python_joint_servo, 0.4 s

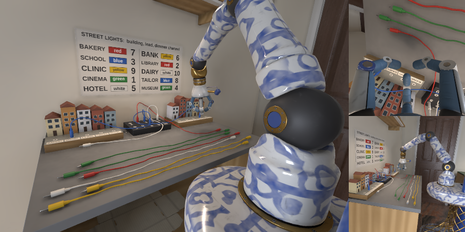R joints 21 32 2 90 -16 53 -88, 541 -230 99, 3 -24 -97, 22 95 -22, 28, tips 0 -22 133, 19 11 132, -19 11 133. Torso joints 492. Base. Camera -44 341 279, 80 -55 -25, -56 -83 4
arm.servo_j([0.366, 0.550, 0.026, 1.569, -0.286, 0.928, -1.534])
arm.gripper.move(0.028)
arm.move_thumb(0.000, -0.022, 0.133)
arm.move_index(0.019, 0.011, 0.132)
arm.move_middle(-0.019, 0.011, 0.133)
torso.move(0.492)
base.move(0.000, 0.000, 0.000)

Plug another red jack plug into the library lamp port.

arm.servo_j([0.441, 0.581, -0.020, 1.689, -0.361, 0.757, -1.767])
arm.gripper.move(0.029)
